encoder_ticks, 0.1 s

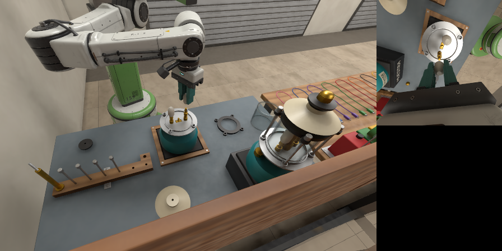R joints 55 91 -84 116 -87 95 136, 707 18 241, 0 0 -100, -97 -26 0, 23. Torso joints 442. Base. Camera 1107 -257 637, -54 39 -75, 55 83 4
2672,3082,1097,3368,1064,3133,3601,23,442,0,0,2048

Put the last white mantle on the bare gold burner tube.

2670,3071,1075,3370,1042,3123,3603,22,442,0,0,2048
